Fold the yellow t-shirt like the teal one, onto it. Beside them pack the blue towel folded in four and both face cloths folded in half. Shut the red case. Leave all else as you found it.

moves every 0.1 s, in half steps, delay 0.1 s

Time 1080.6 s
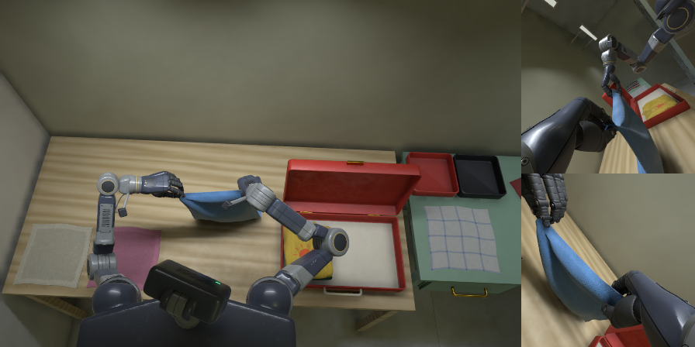C562 R488835404501600496467504594000t515544622i520559625m504555624r488552622l473554609e559825362 L430835407559581507420559491000t520453622i522440627m504450623r488451622l472449610e365860350

R497534455492496497500e513502485 L499534454500504500500
R497534455492496497500e518492481 L499534454
R497534455492496497500e516494482 L498534453498504501500
R499536454492496497500 L498534453500504500500
R499536454492498497500 L497536455500504500500
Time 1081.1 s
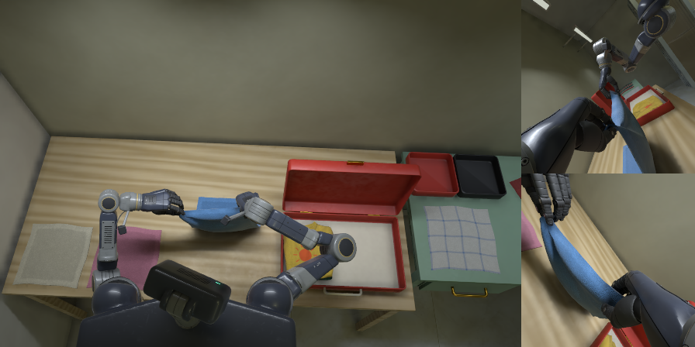C562 R488844392505599488464513592000t515544622i520559625m504555624r488552622l473554609e564824357 L430845394559581505420559493000t520453622i522440627m504451623r488451622l472449610e369869339

R497534455492498497500 L497536455500504500500
R498534457492496497500 L499536454500504500500
R498536457492496497500 L499534454498504501500
R498532459494498496500 L498532459499504503500
R498528461494498496500 L498528463501504502500
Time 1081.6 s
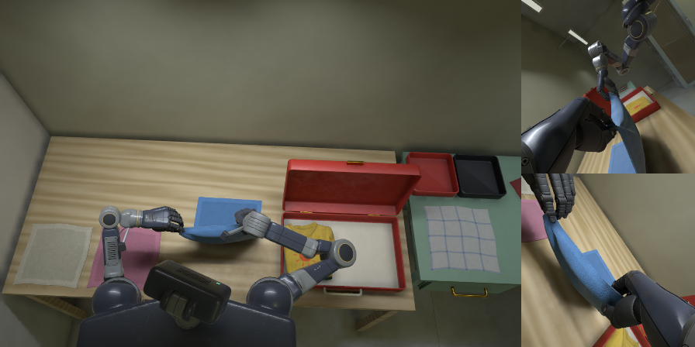C562 R488853381507598482462520590000t515544622i520559625m504555624r488552622l473554609e564830354 L429854383559581503420559495000t520453622i522440627m504451623r488451622l472449610e376877326

R497522470495498498500e504506494 L497522470
R498516481497498499500 L499516478500502500500
R499508489 L499508489
hold
hold
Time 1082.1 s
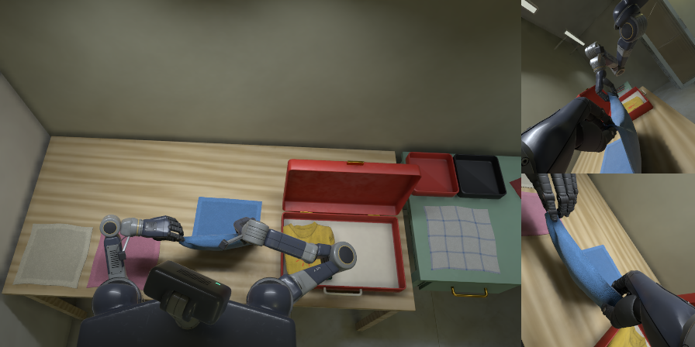C562 R487859375509597479461523589000t515544622i520559625m504555624r488552622l473554609e565833352 L429859377559581502419559497000t520453622i522440627m504451623r488451622l472449610e382881319

R499498498
hold
R499498498499500498500
hold
hold
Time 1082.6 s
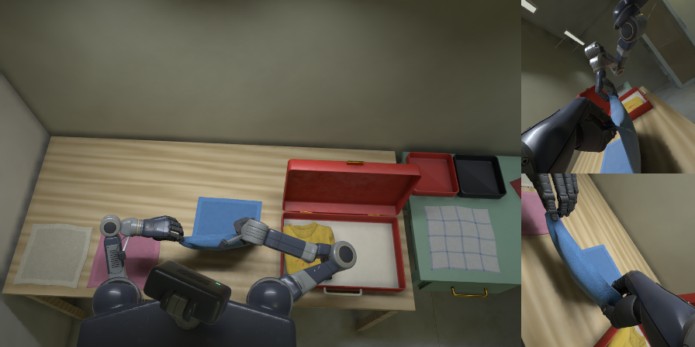C562 R487859375510597478461524589000t515544622i520559625m504555624r488552622l473554609e565832352 L429859377559581502419559497000t520453622i522440627m504451623r488451622l472449610e382881319

hold
L498500496
hold
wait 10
R503502507498502501500 L502502510
R508506518497504499500 L507504521
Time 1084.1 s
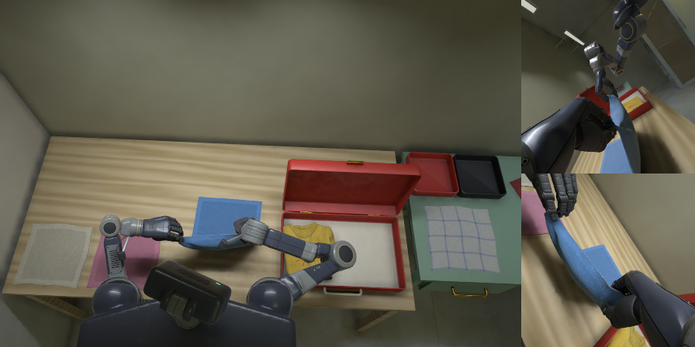C562 R487859375510597478461524589000t515544622i520559625m504555624r488552622l473554609e565832352 L429859377559581502419559497000t520453622i522440627m504451623r488451622l472449610e382881319

R513510529497508499500 L511510533
R515514537496510500500 L512514541500498500500
R515516537495510498500 L512516541
R512518536497508497500 L511516539499498498500e487490519
R511520537497508499500 L511518537e486490517
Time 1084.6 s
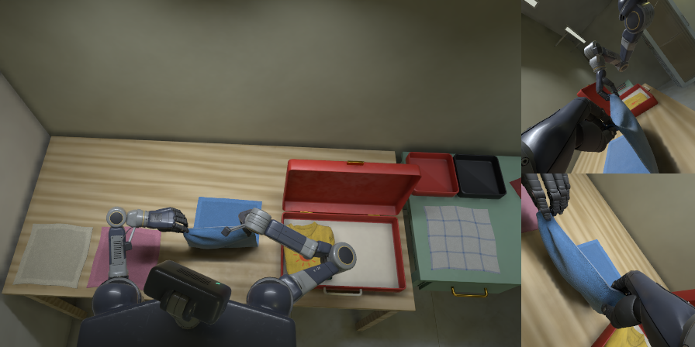C562 R491863384509596473468529590000t515544622i520559625m504555624r488552622l473554609e565834351 L432863387559581502419559496000t520453622i522440627m504451623r488451622l472449610e379879325

R510520535497508499500 L510520535500496500500
R512524534497506499500 L510524535
R509526533497504499500 L510526535503496501500
R509530533497506499500 L507530534
R508532532497506499500 L506530532501498502500
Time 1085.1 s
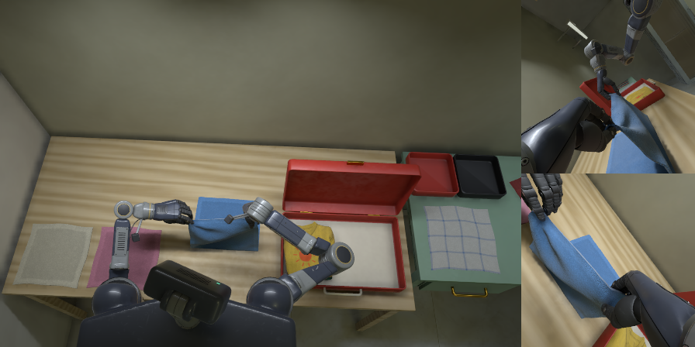C562 R494870394508595469474532591000t515544622i520559625m504555624r488552622l473554609e564836352 L435870398559581504419559494000t520453622i522440627m504451623r488451622l472449610e377877329

R508532532497506499500e494504505 L506532532501496502500
R508532532497506499500e493502508 L508532532
R506532532497504499500 L508532532500498500500
R506532532497504499500 L505532531500498500500
R506532532497506499500 L504532531501496502500
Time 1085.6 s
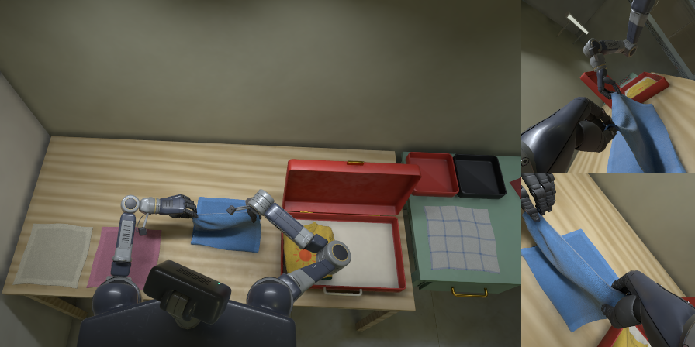C562 R496879403507594465479535591000t515544622i520559625m504555624r488552622l473554609e562837353 L437879407558581505419558493000t520453622i522440627m504451623r488451622l472449610e377875334

R504532533497506499500 L504532531501496502500
R504532533497506499500 L504530533501496502500
R504532533496506500500 L504530533
R504532531496506500500 L504532531500496500500
R504532533497506499500 L504532531500496500500
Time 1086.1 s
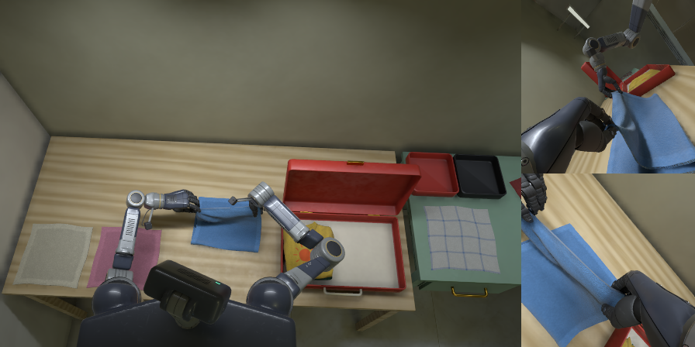C562 R497888413506592461484540590000t515544622i520559625m504555624r488552622l473554609e558840356 L438888417557582506418557490000t520453622i522440627m504450623r488451622l472449610e378873339

R506532532497506497500e482498519 L504532531501496502500
R504532531495506498500 L504530531
R504530531496506500500 L504532531501496502500
R504532531496506500500 L502532532
R503532534496506500500 L502532532501496502500
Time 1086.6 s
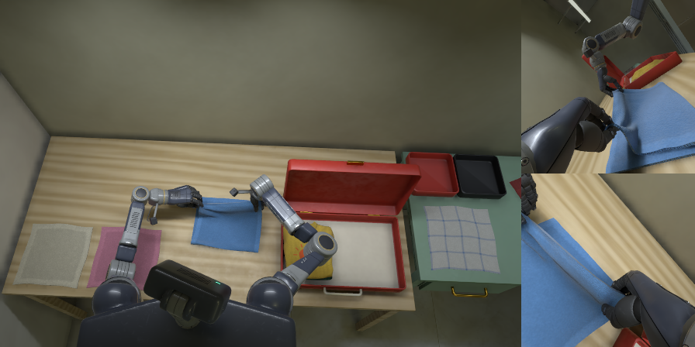C562 R498897422504590456490544589000t515544622i520559625m504555624r488552622l473554609e552841361 L439897426556583508418556488000t520453622i522440627m504450623r488451622l472449610e379871346

R502530532495506498500 L504530531501496502500
R503528530495506498500 L502528528499496503500
R501526526496506500500 L501524526499496503500
R500520520496504500500 L502518519
R501512513497502499500 L501512513501498502500
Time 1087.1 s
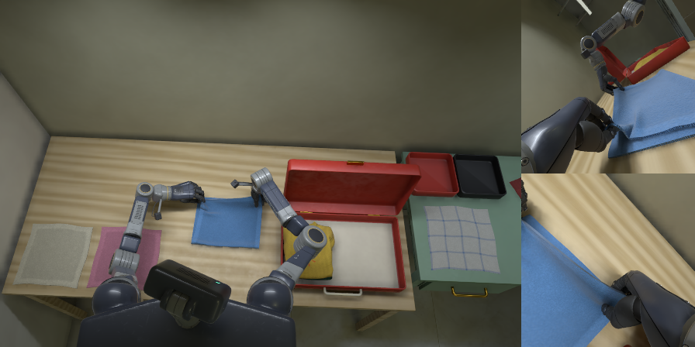C562 R499906430502587451495549587000t515544622i520559625m504555624r488552622l473554609e544841367 L440905434554584509418555485000t520453622i522440627m504450623r488451622l472449610e382866354

R501504506
R500500500 L500500500502498499500
hold
hold
hold
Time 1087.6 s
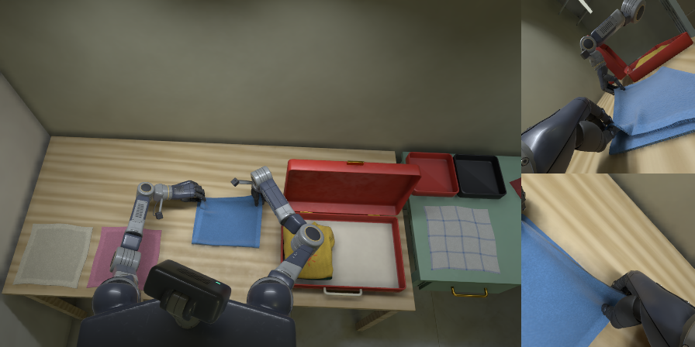C562 R499907432503587450495550587000t515544622i520559625m504555624r488552622l473554609e542841368 L440907436554584510418555484000t520453622i522440627m504450623r488451622l472449610e383865355

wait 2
R497500497 L497500497
R494504496 L495502498
R493506494 L491504500
R493504494t504524488i500483494 L491504500
R496502495t503518492i500487496m500495498r500501500l500501500 Lt498484492i498519493m500501499r500499500l500498500
Rt501504499i500493499m500499500r500504500l500503500 Lt496498499i499510496m500497501r500495500l500495500
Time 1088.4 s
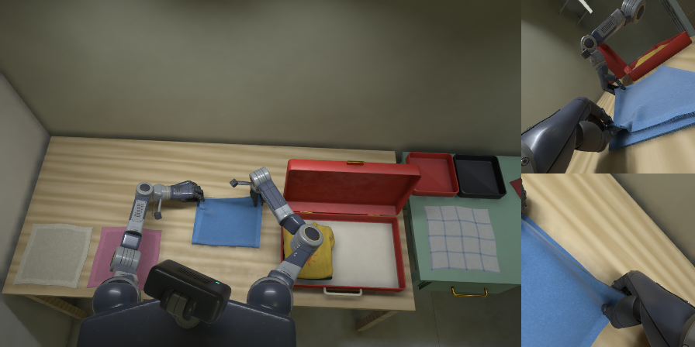C562 R498908431503587450495550587000t515544622i521559625m504555624r488552622l473554609e541842368 L438908436554584510418555484000t520453622i522440627m504450623r488451622l472449610e383865356

Rt500495502i499497500m500501501r500505500l500504500 Lt495509502i499504498m500494502r500493500l500494500
Rt500493502i499498500m500502501l500504500 Lt494510502m500493502r500494500l500495500
R499498498 L498498496t494511503i499506498m500493502l500497500
Rt500492501i500501500m500503500r500503500l500504500 Lt496510502i500501499m500494501r500496500l500495500
Rt500496501i500502500 Lt499504500i500498500m500497500
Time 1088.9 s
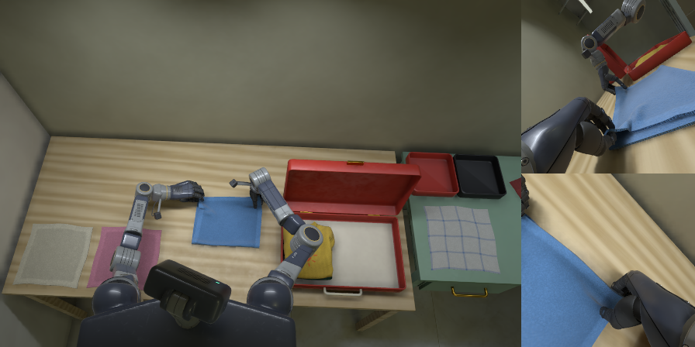C562 R497908431503587450495550587004t515538624i521557626m504556626r488557622l473559609e541842368 L438908436554584510418555484004t515463624i521444625m504443625r488444622l472442609e383865356

Rt500499500 Lt501501500
R501496497 L501496497t501498500
Rt500498500i500503500m500503500r500503500l500503500 Lt501502500i500496500m500498500r500497500l500497500
Rt500497500i500503500
R499496498i500503500m500503500r500503500 L499496498i500496500m500497500r500497500l500497500
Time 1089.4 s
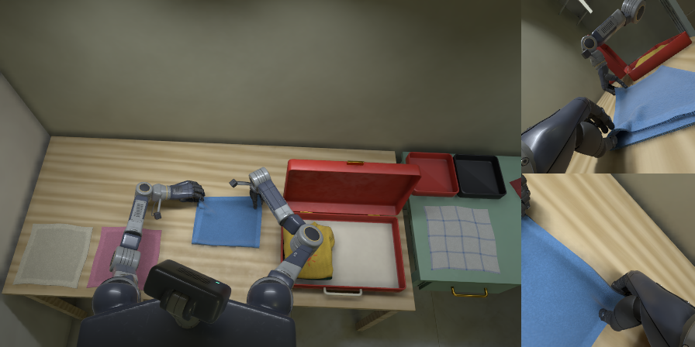C562 R497908431503587450495550587009t515534625i521559626m504559626r488559622l473562609e541842368 L438908436554584510418555484010t515466625i521442625m504440625r488440622l472438609e383865356

Rt500497500i500503500m500503500r500503500l500503500 Lt500503500i500497500m500497500r500497500l500497500
R500494500i500503500m500503500r500503500 L497494497t500504500i500496500m500496500r500496500l500497500
R500492504t500497500i500503500m500503500r500503500l500503500 L494492496l500497500
R500492509t500497500i500503500m500503500r500503500l500502500 L489492496t500503500i500497500m500497500r500497500l500497500
R500490513t500497500i500503500m500503500r500503500l500503500 L485490496e487490506
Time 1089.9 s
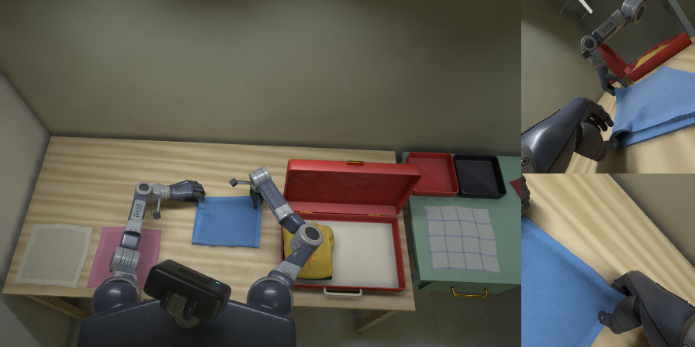C562 R497907432502587450495550587020t515530625i521564626m504564625r488565622l473567609e541842369 L437907436554584511418555484022t515472625i521435625m504435625r488434622l472432609e383865355

R499488516t500497500 L481488498t500503500i500497500m500497500r500497500l500497500e485490505
R499484516503498501500t500497500i500503500m500502500r500502500l500503500 L481484498500500504500
R500482513510494502500m500503500r500503500 L480482496497500508500t500503500i500497500m500497500r500497500l500497500
R498472510517488503500t500498500i500503500l500502500e520490495 L479472497496500515500
R495464509523486502500t500497500m500503500r500503500l500502500 L478464495497500521500t500503500i500498500m500498500r500498500l500498500
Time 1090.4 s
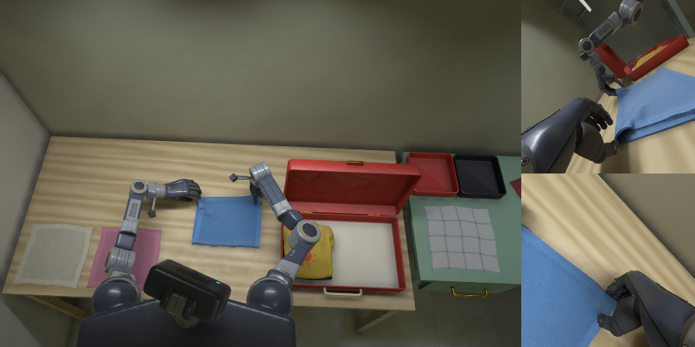C562 R497904437503588453493547588028t515525625i521569626m504569626r488569622l473571609e539839371 L433904436551585510416552484029t515475625i521431625m504431625r488430622l472428609e379864355

R493460508525486502500i500502500l500502500 L478460495497500521500
R494462507521486503500l500502500 L478462495496500520500i500499500m500498500r500498500l500498500
R496468506517488503500i500501500r500501500 L479466499496500515500m500499500r500499500l500499500
R495476504512492503500 L486474498498500510500
R496486502 L492486497
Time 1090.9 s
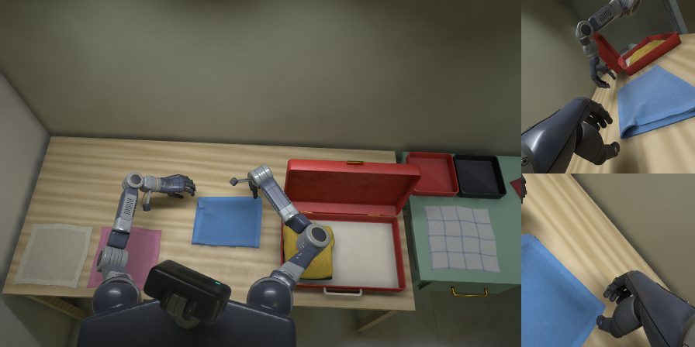C562 R496894440505596472480529594034t515522625i521571626m504571626r488572622l473574609e547838367 L426894435535593506408536482034t515478624i521429625m504428625r488428622l472426610e373861355

hold
hold
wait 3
L503498497
hold
hold
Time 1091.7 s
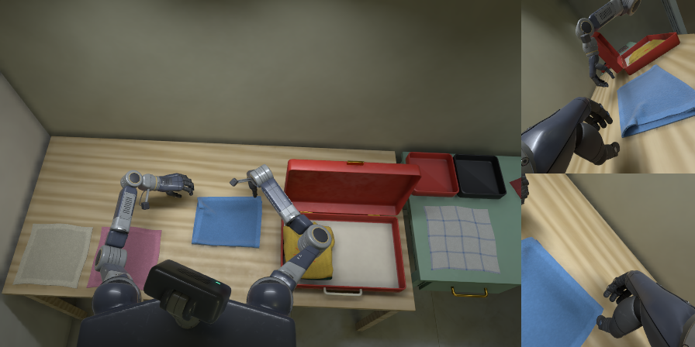C562 R495893441505596474479526594034t515522625i521572626m504571626r488573622l473574609e547838367 L425893435534594506408534482034t515478624i521429625m504428625r488428622l472426610e372860355

hold
R500494487503492501500t500499500i500501500m500501500l500501500 L502494499500502504500t500501500i500499500m500499500r500499500l500499500
R498490472505484502500t500498500i500502500m500502500r500501500l500502500 L504492498499502507500t500502500i500498500m500498500l500498500
R498488459506478504500 L508488498499502507500r500499500
R498486453508472503500t500498500i500502500m500502500r500502500l500502500e532506470 L512488497500502509500t501502500i500498500r500498500
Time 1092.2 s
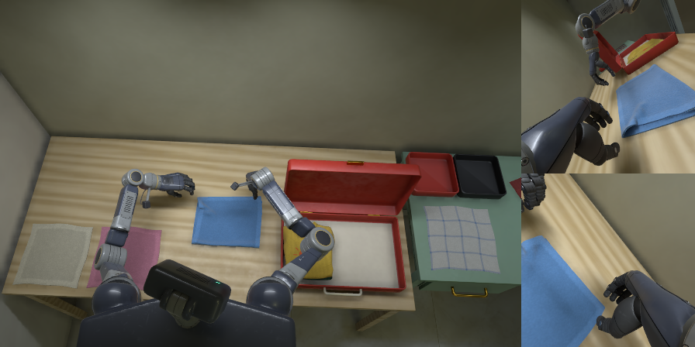C562 R495892438506597476473524593036t515522625i521573626m504572626r488573622l472575609e549839365 L425892435531595505407532482036t514479624i521428625m504427625r488427622l472425610e372859356

R499488450508470503500 L514488498501504511500m500499500l500499500
R498490453507468506500t500498500i500502500m500502500r500502500l500502500 L517490499499504512500t500502500i500498500m500498500r500498500l500498500
R498494453507468506500i500501500 L519492498498502510500
R499494454508470503500t501498500i500501500m500502500r500502500l500502500 L522492499498502510500t500502500i500498500m500498500r500498500l500498500
R499496454508470503500 L523494498500502509500
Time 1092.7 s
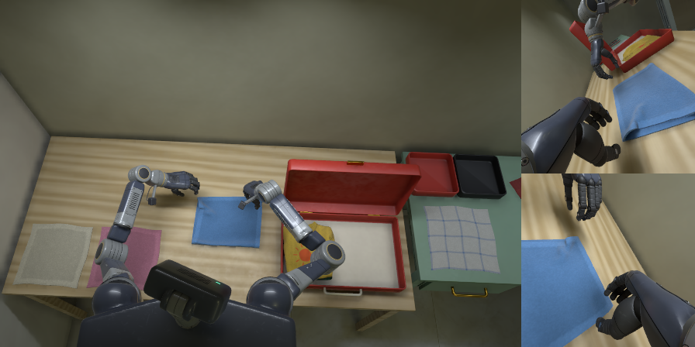C562 R495889425508599487445515582041t514519625i521575626m504575626r487576622l472578609e558842354 L430890435522598503404522485042t515481624i521425625m504425625r488424622l472422610e373856360

R498498457507470506500t500498500i500502500 L522496496500504509500t500502500
R498500457505470506500i500501500r500501500l500501500e516506468 L524496495499504512500r500499500
R496500458506468504500 L527498496499502512500
R487502458504468505500 L530500497499502507500
R477506456502468504500 L534502497501504506500
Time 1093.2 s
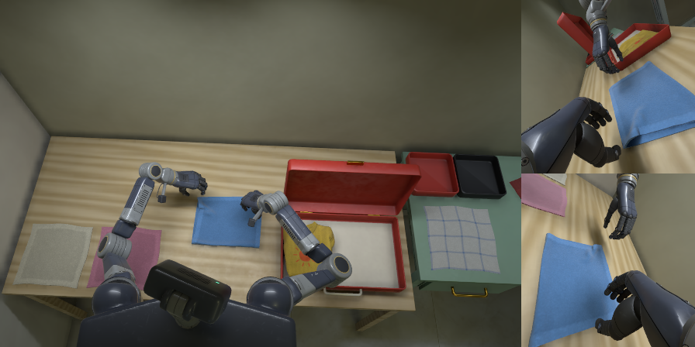C562 R494889414506600496423508563044t515517625i521577626m504576626r487577622l472579609e563845344 L437889435512599502402512487044t515483624i521424625m504424625r488423622l472421610e376853364

R467510458502468504500 L537502498501504506500
R459514459502468504500 L542504496499504507500
R455518461500470504500 L544506495499504507500
R455518464502470504500 L547508496499504507500e524484519
R454520466502468504500 L547508496501504506500
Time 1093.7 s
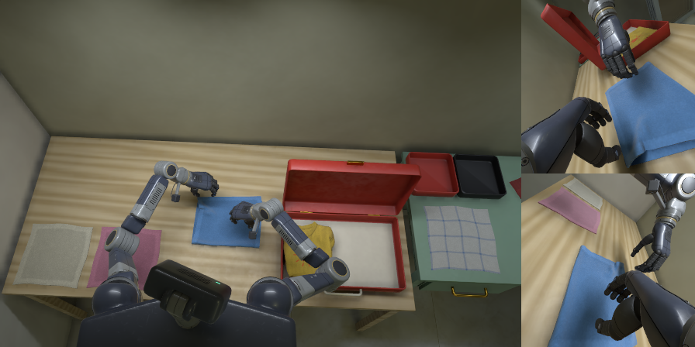C562 R484893403503600498407504537044t515517625i521577626m504576626r487577622l472579609e562849342 L448891435505600500401505491045t515483624i521424625m504424625r488423622l472421610e382851368

R457522474502468504500e484506518 L547508496501502506500
R465520481502474504500 L547510496501502506500
R474520486502482504500 L547512496500502504500
R478524490501490502500 L548514493
R480526494 L549520492
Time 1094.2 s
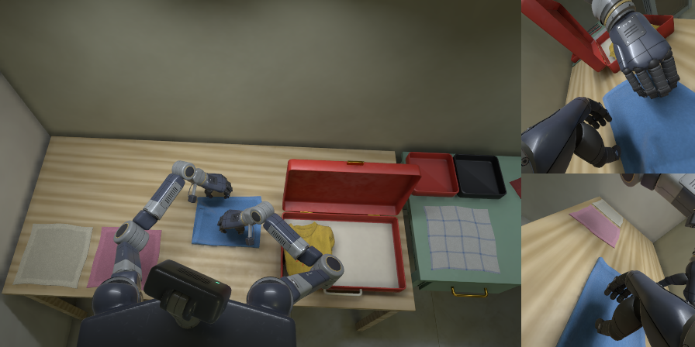C562 R474899398500600501401500514044t515517625i521577626m504576626r487577622l472579609e558852345 L461894434500600500400500494045t515483624i521424625m504424625r488423622l472421610e390848372

R480526494 L548524493
R484526494 L541524494
R491524495 L526520494
R496522495 L512518497
R496520495 L504516498
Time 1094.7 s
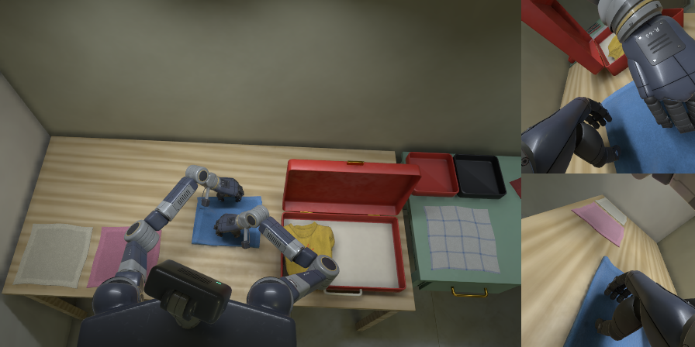C562 R471907397500600500401500514044t515517625i521577626m504576626r487577622l472579609e555855345 L471900433500600500400500494045t515483624i521424625m504424625r488423622l472421610e399848373

R498520496 L501512497
R500514496 L498510496
R499506494 L497508497
R498502492 L497506499
R498500490 L499504498
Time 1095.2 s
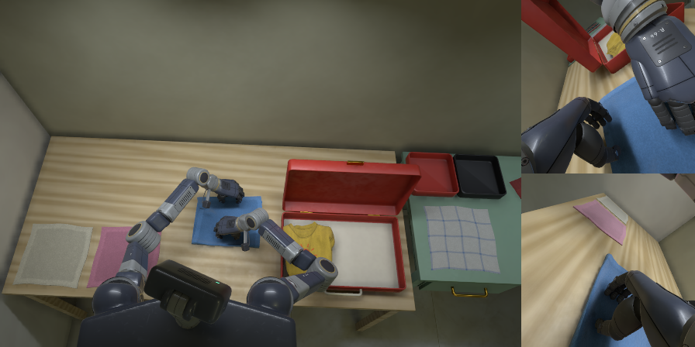C562 R470910396500600501401500514044t515517625i521577626m504576626r487577622l472579609e554857344 L471904433500600500400500493045t515483624i521424625m504424625r488423622l472421610e400849372

R499500487m501501500e504496500 L499502498
R500500485 L498502496
R500500485t501499499 L498502496
R497500484
R498500486i500501499m500500499
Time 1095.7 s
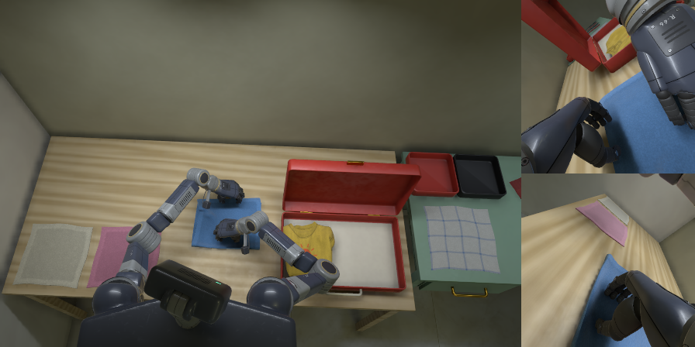C562 R470911393500600501401500514045t515517624i521577626m504577625r487577622l472579609e555857342 L471905433500600500400500494045t515483624i521424625m504424625r488423622l472421610e401850372

R499500489t501500500
hold
Rm500501500r500498500l500497500
Rt500505500i500498500m500499500r500495500l500495500
Rt500508499i500496500m500498500
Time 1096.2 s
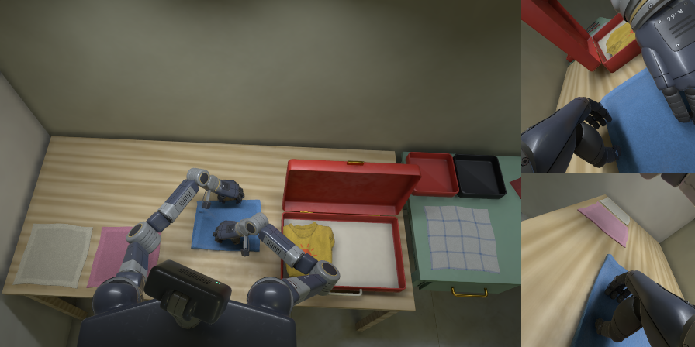C562 R470911391500600501401500514045t515517624i521577625m504577625r487576622l472578609e556857341 L471905433500600500400500494045t515483624i521424625m504424625r488423622l472421610e401850372

hold
Rt500504500i500497500m500498500r500498500l500498500
Rt500501500r500498500l500497500
Rt500499501r500498500 L497498497
Rm500499501r500498500l500498500
Rt500498501r500498500
